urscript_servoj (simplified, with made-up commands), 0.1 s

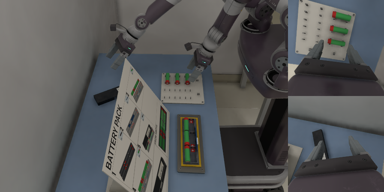R joints -12 63 -7 71 26 12 149, 725 -26 116, 65 23 -73, 34 -94 0, 78. L joints -40 8 44 110 86 -14 129, 369 -2 55, 40 -2 -92, -5 -100 0, 76. Torso joints 653. Camera 543 1000 896, 3 -71 -70, -100 -1 -4
right: servoj([-0.2121, 1.0935, -0.1268, 1.2318, 0.4526, 0.2070, 2.6013])
right: rq_move(44)
left: servoj([-0.7067, 0.1339, 0.7630, 1.9219, 1.5092, -0.2484, 2.2534])
left: rq_move(48)
set_torso([0.653])

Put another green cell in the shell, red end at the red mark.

left: servoj([-0.7057, 0.1423, 0.7847, 1.9023, 1.4952, -0.2424, 2.2595])
